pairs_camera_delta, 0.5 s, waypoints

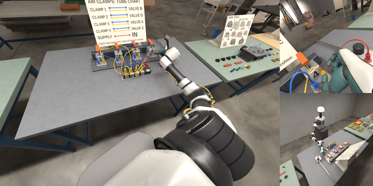R 140 -342 768, -66 -15 74, 66 -59 46, 13, tips 17 27 106, 17 67 108, 6 44 74, -10 40 66, -21 39 60. Base. Camera 504, 6 -57 -82

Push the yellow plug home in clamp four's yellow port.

position x=-18 y=+2 z=+25 rotation rx=-0.3 ry=-0.1 rz=+0.0 grip=+1 thumb thumb_x=+0 thumb_y=+0 thumb_z=+0 index index_x=+0 index_y=+0 index_z=+0 middle middle_x=+0 middle_y=+0 middle_z=-1 ring ring_x=+0 ring_y=+0 ring_z=+0 little little_x=+0 little_y=+0 little_z=+0 | base forward=+0 left=+0 turn_left=+0.0
